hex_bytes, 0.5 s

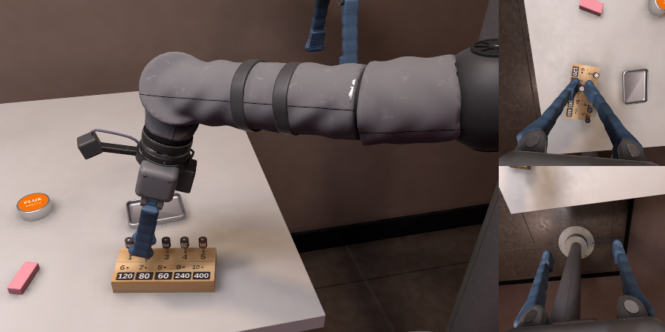R 136 312 778, 0 100 0, -27 0 96, 124. L -152 493 530, -28 96 -1, -1 1 100, 10. Camera 566, 0 56 83, 100 0 0

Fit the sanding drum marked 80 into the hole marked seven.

8008008008008008000007FB7F6829800800800FFF
